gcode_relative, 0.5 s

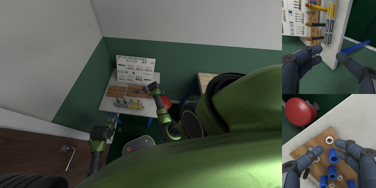R 491 -345 73, 1 0 -100, -52 85 0, 22, tips 0 -20 146, 12 19 146, -12 18 147. L 350 92 193, 67 -33 -66, -60 29 -75, 26, tips 0 22 145, 12 -21 147, -12 -21 147. Base. Head -22 60. Camera 94 -26 924, 46 -19 -87, -38 -92 0

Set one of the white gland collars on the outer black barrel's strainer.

T1 G91 G1 X-0.5 Y0.0 Z-10.2 A0.1 B0.2 C0.6 S21.5
T2 G91 G1 X0.0 Y0.0 Z0.0 A0.0 B0.0 C0.0 S26.0
